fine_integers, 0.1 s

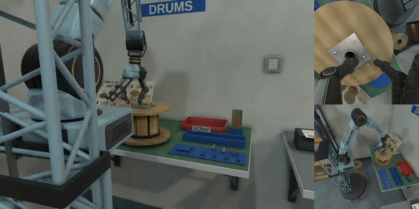R 645 83 1031, -6 4 -100, -76 65 7, 40, tips 0 -33 176, 30 124 157, 0 30 178, -30 125 157. Base. Camera -392 -371 1231, 93 30 -20, 30 -95 -1
64531,8272,103106,13024,-28195,-974,4043,0,-3344,17594,3034,12434,15737,0,3029,17808,-3034,12455,15718,0,0,0

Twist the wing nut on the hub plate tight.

64514,8315,103081,12987,-28217,-976,2045,0,-1994,17594,3034,12434,15750,0,2179,17858,-3034,12410,15784,-6,0,-5
